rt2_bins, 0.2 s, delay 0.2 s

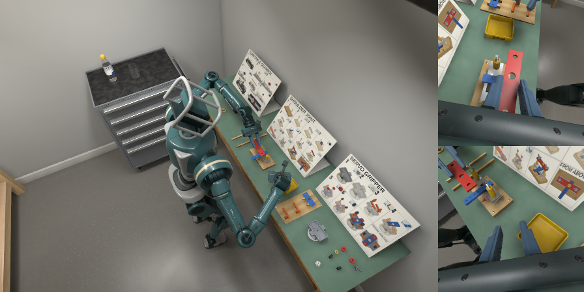R 398 -254 144, 35 61 -71, 86 -51 -1, 30. L 397 -35 142, 0 -71 -70, -100 0 0, 27. Base. Camera -142 -837 1427, 21 56 -80, 90 -43 -6

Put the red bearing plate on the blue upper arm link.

0 128 128 128 128 128 128 186 128 128 128 128 128 129 255 128 128 128
